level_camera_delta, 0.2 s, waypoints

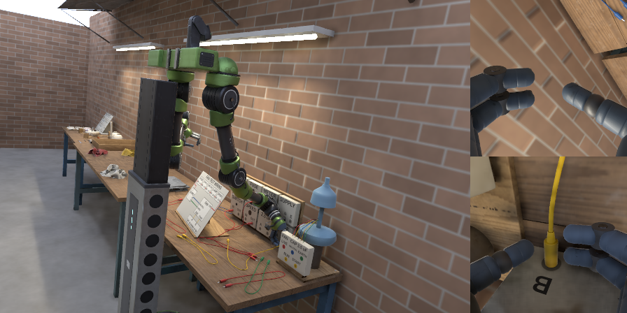R 343 759 1702, 26 94 -23, -57 35 75, 25, tips 0 -22 130, 12 21 130, -12 21 130. L -204 388 2258, 64 66 39, -77 55 33, 24, tips 0 21 130, 12 -20 131, -12 -20 131. Base. Camera 808, 2 19 98, 99 -13 0

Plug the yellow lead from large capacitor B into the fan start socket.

R489491496499501501499t500500500i500499500m500500500 L500500500500500500499t500500500i500500500m500500500 B500500500
